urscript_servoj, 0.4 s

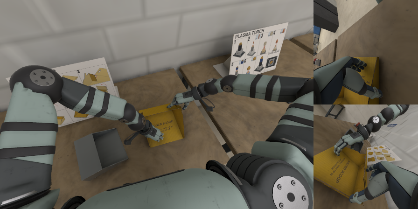R joints 110 66 43 110 16 -29 -118, 422 -193 100, 5 26 -96, 16 95 27, 52, tips 13 -4 104, 13 84 105, 5 36 63, -8 34 55. L joints 107 1 48 115 23 4 -112, 329 -34 27, 33 13 -93, 52 80 30, 73, tips 13 3 104, 18 -82 105, 3 -82 105, -11 -83 102. Torso joints 806. Base. Head -13 58. Camera 118 -17 665, 52 -12 -85, -23 -97 0
servoj([1.9197, 1.1465, 0.7539, 1.9254, 0.2792, -0.5010, -2.0671]) # right
rq_move(91) # right
set_thumb([0.013, -0.004, 0.104]) # right
set_index([0.013, 0.084, 0.105]) # right
set_middle([0.005, 0.036, 0.063]) # right
set_ring([-0.008, 0.034, 0.055]) # right
servoj([1.8695, 0.0227, 0.8310, 2.0140, 0.4048, 0.0774, -1.9544]) # left
rq_move(24) # left
set_thumb([0.013, 0.003, 0.104]) # left
set_index([0.018, -0.082, 0.105]) # left
set_middle([0.003, -0.082, 0.105]) # left
set_ring([-0.011, -0.083, 0.102]) # left
set_torso([0.806])
set_base([0.000, 0.000, 0.0000])
set_head([-0.2303, 1.0101])

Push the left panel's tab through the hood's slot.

servoj([1.9191, 1.1419, 0.7535, 1.9211, 0.2811, -0.5012, -2.0661]) # right
rq_move(94) # right
set_index([0.013, 0.082, 0.106]) # right
servoj([1.8719, -0.0092, 0.8094, 1.9688, 0.4036, 0.0216, -2.0427]) # left
rq_move(29) # left
set_thumb([0.011, 0.003, 0.105]) # left
set_index([0.018, -0.081, 0.105]) # left
set_base([0.000, 0.000, -0.0001])
